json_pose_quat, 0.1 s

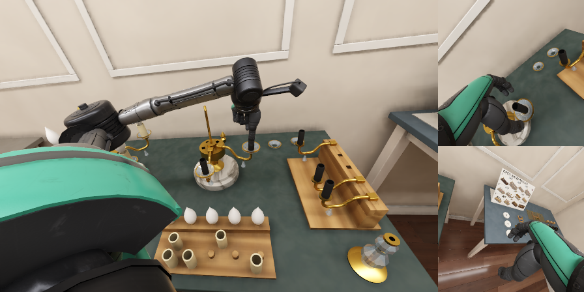R 539 -334 466, 1 1 -100, 98 20 1, 65, tips 15 7 124, 24 87 126, 6 87 125, -10 40 66, -22 39 60. L 471 359 215, -1 3 -100, -74 -67 -1, 64, tips 15 -8 125, 24 -86 125, 6 -86 125, -10 -41 59, -22 -41 53. Base. Head 49 32. Camera 128 67 520, 47 64 -61, 74 -66 -12
{"right": {"position": [0.539, -0.334, 0.466], "rotation": [0.001, 0.633, 0.775, 0.005], "gripper": 0.065, "thumb": [0.015, 0.007, 0.124], "index": [0.024, 0.087, 0.126], "middle": [0.006, 0.087, 0.125], "ring": [-0.010, 0.040, 0.066], "little": [-0.022, 0.039, 0.060]}, "left": {"position": [0.471, 0.359, 0.215], "rotation": [0.010, -0.914, 0.405, 0.011], "gripper": 0.064, "thumb": [0.015, -0.008, 0.125], "index": [0.024, -0.086, 0.125], "middle": [0.006, -0.086, 0.125], "ring": [-0.010, -0.041, 0.059], "little": [-0.022, -0.041, 0.053]}, "base": [0.000, 0.000, 0.000], "head": [0.848, 0.553]}

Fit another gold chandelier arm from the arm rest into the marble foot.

{"right": {"index": [0.024, 0.086, 0.126], "middle": [0.006, 0.088, 0.125]}, "left": {"position": [0.487, 0.401, 0.232], "rotation": [0.006, -0.902, 0.432, 0.012], "gripper": 0.066, "thumb": [0.015, -0.006, 0.125], "index": [0.024, -0.087, 0.125], "middle": [0.006, -0.087, 0.125], "ring": [-0.010, -0.040, 0.064], "little": [-0.021, -0.040, 0.057]}}
